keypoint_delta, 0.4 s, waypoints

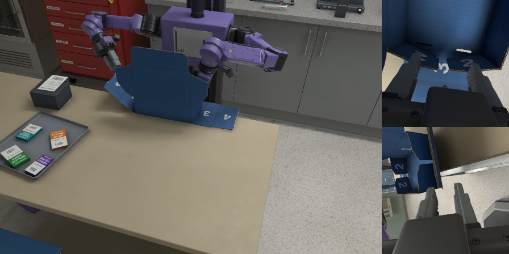R -330 760 1316, 51 59 -63, -64 74 18, 27. L 38 778 1119, -20 98 5, 28 0 96, 71. Base. Camera 1716, 0 64 76, 100 0 0

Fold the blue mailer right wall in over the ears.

R468564444515442484522475483 L499507499503499504498500497 B500500501
